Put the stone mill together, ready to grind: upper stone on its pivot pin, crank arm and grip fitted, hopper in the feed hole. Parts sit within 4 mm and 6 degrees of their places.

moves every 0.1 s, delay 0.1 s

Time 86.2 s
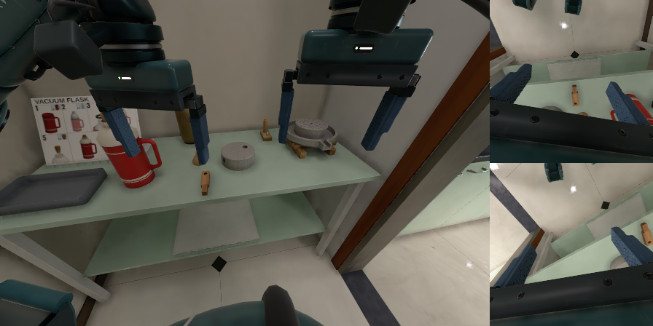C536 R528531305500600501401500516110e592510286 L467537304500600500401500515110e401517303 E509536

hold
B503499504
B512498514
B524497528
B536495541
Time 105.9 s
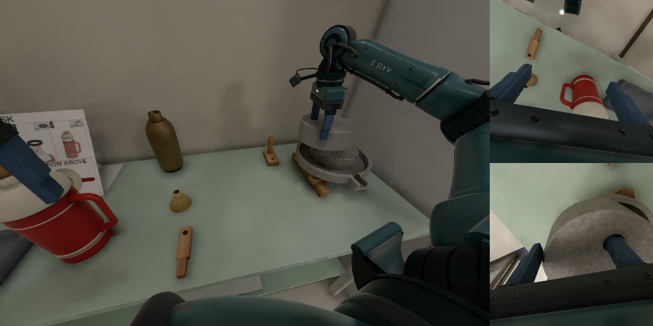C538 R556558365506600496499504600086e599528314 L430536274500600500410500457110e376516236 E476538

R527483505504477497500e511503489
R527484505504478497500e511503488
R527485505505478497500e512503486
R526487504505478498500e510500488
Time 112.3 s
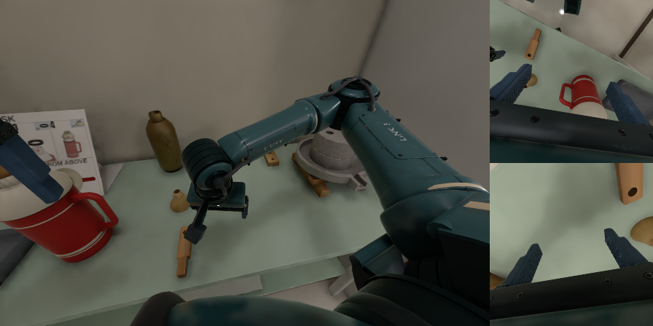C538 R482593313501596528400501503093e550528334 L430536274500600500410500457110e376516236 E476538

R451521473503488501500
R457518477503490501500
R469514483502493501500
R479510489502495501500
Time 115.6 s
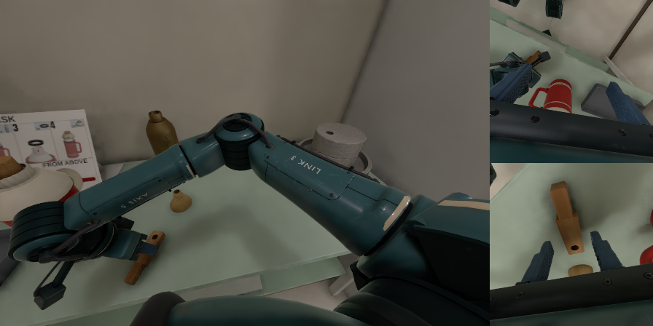C538 R434605299505594534401500515056e497538315 L413536252500600500409500458110e372516201 E476538

R500512499500501500500
R500516499
R500517500
R500516500
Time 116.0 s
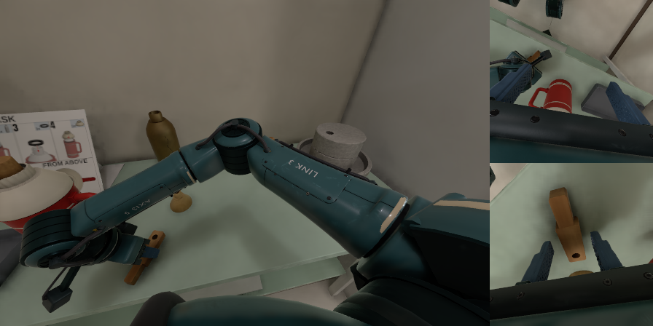C538 R434610299506594534401500516056e496540315 L413536252500600500409500458110e372516201 E476538

R500512499
R500506499
hold
hold
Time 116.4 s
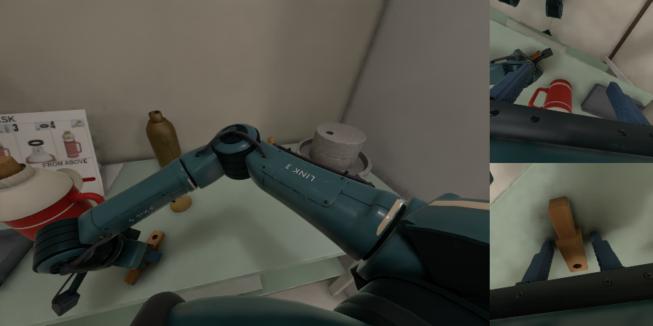C538 R434614299505594534401500516056e496543314 L413536252500600500409500458110e372516201 E476538

R500501500500500500460
R500501500500500500460
R501501500500500500460
R500501500500500500460
R500501501500500500464
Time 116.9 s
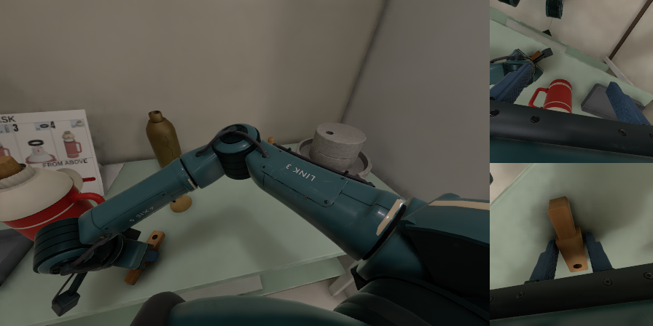C538 R434614299505594534401500516036e496543314 L413536252500600500409500458110e372516201 E476538

hold
R500496501
R501487501
R507475504500501500500
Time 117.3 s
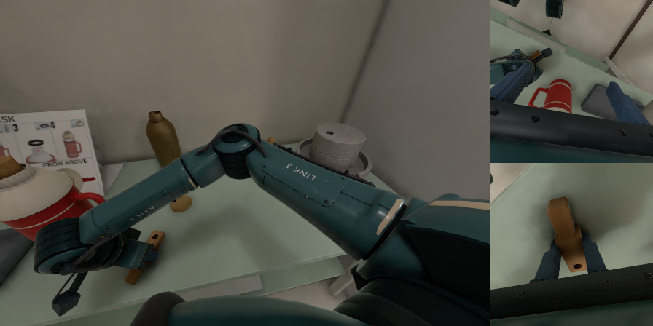C538 R434614299505594534401500516031e496543314 L413536252500600500409500458110e372516201 E476538

R517465509500503500500
R529461515500506499500
R540461520500508499500
R547465523500509500500
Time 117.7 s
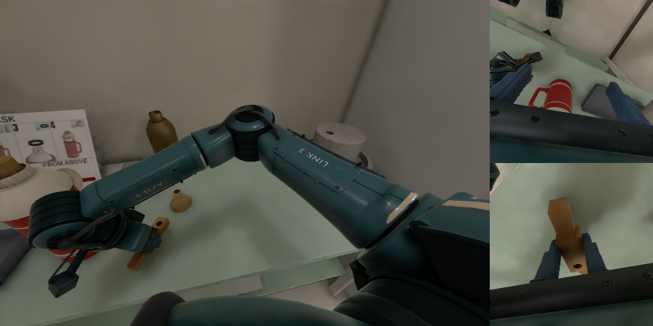C538 R441600303507594534402500521031e503535320 L413536252500600500409500458110e372516201 E476538

R550469525500509500500
R552472526500510499500
R554475526500510499500e553481513
R555478526500510499500e555476507
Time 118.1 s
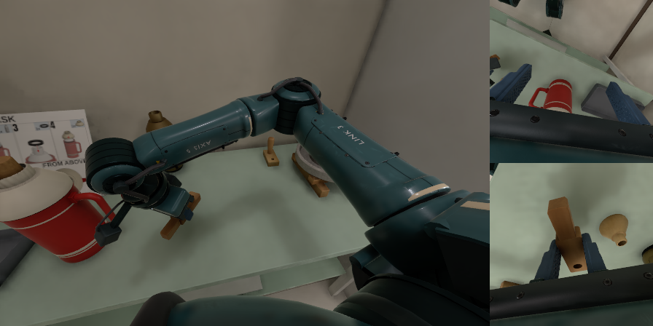C538 R463586313511594532406499534031e524526329 L413536252500600500409500458110e372516201 E476538

R556479526500511499500e559481504
R555480527500511499500e559490501
R555481528500511499500e559495497
R556483527500511499500e559494491
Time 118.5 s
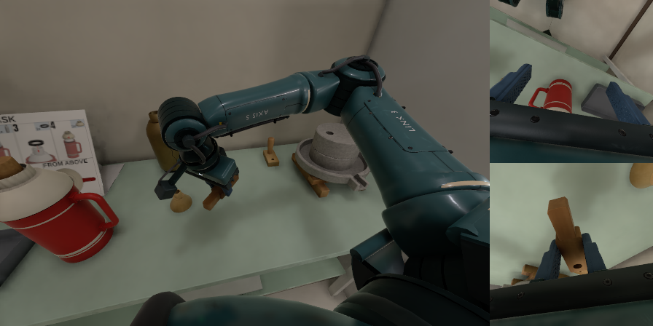C538 R487577325516594530412499548031e549519332 L413537252500600500409500458110e372516201 E476538

R556484527501511499500e558491485
R556485527500510499500e556496482
R556485527500510499500e552504481
R557486528500511499500e549510480
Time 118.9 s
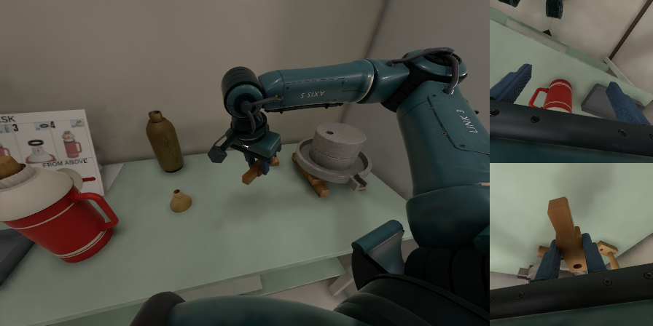C538 R511569337521594527421500561031e575517326 L413536252500600500409500458110e372516201 E476538

R557487528501511499500e544511478
R556488528501511499500
R556489528500511500500
R557490528500511500500
